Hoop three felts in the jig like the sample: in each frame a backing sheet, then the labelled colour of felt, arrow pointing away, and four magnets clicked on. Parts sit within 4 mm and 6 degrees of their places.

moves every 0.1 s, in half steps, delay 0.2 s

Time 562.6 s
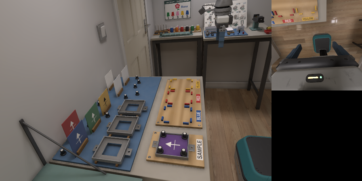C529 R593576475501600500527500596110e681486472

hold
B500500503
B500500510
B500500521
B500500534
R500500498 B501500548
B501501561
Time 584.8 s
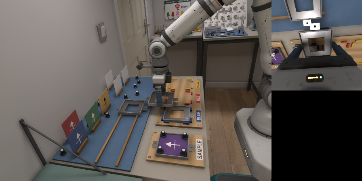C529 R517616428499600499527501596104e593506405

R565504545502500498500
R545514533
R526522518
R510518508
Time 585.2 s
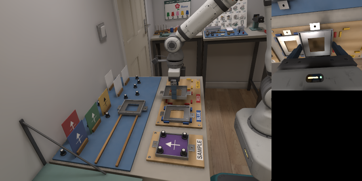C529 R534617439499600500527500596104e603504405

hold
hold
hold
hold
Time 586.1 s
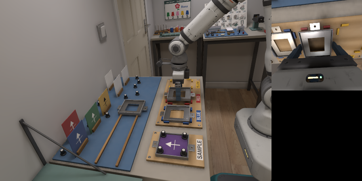C529 R538623442500600499527501596104e601504408

R500512500
hold
hold
R500500500
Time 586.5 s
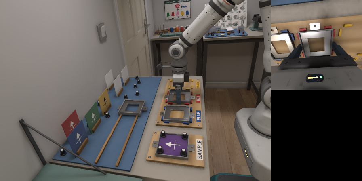C529 R538626442500600500527500596105e599505408

hold
R500500500500500500510
hold
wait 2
R500496500
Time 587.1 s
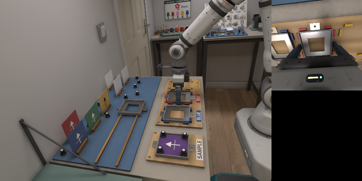C529 R538626442500600500527500596110e599505408

R496474498
R488454496
R460456489
R428472485
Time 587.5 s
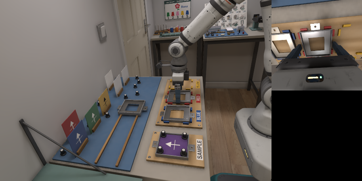C529 R537622442500600500527501596110e600504408

R406488480
R398496476
R396500476
R396500476
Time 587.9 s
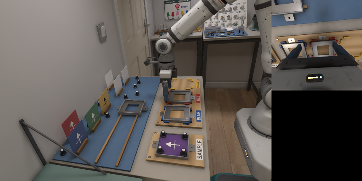C529 R518617437500600500527500596110e591507408

R398500476
R402500478
R410500480
R420500483
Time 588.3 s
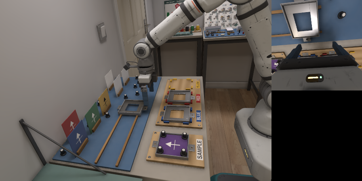C529 R496617432501600500527500596110e575514410

R436498485
R452500489
R474500494
hold
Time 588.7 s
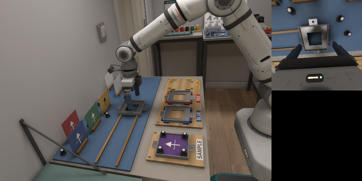C529 R481617429501600500527500596110e564520410

R500498500
hold
hold
hold
R500516500
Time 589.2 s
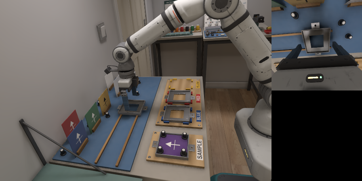C529 R480617429500600500527500596110e564520410

R500532502502500500500
R500536502
R500528500
R500516500
